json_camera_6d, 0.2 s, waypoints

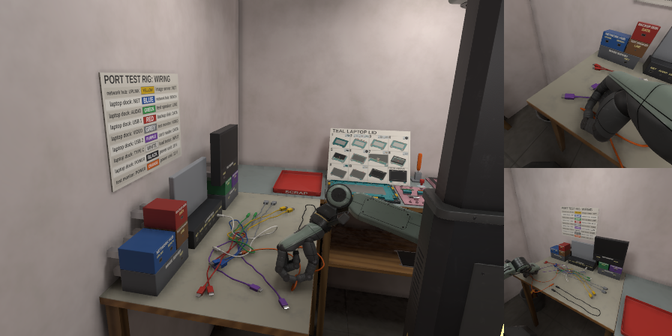R 114 305 869, -3 99 -16, -100 -3 3, 0, tips 23 47 128, 25 61 130, 8 54 76, -14 52 67. Base. Camera 545, 1 -96 -27
{"arm": {"position": [0.114, 0.305, 0.869], "rotation": [-0.027, -0.164, -0.986, -0.999, -0.027, 0.032], "gripper": 0.000, "thumb": [0.023, 0.047, 0.128], "index": [0.025, 0.061, 0.130], "middle": [0.008, 0.054, 0.076], "ring": [-0.014, 0.052, 0.067]}, "base": [0.000, 0.000, 0.000]}

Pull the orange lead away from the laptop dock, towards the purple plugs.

{"arm": {"position": [0.120, 0.309, 0.872], "rotation": [-0.018, -0.168, -0.986, -1.000, -0.010, 0.020], "gripper": 0.000, "thumb": [0.023, 0.053, 0.126], "index": [0.027, 0.055, 0.127], "middle": [0.008, 0.053, 0.076], "ring": [-0.014, 0.052, 0.067]}, "base": [0.000, 0.000, 0.000]}
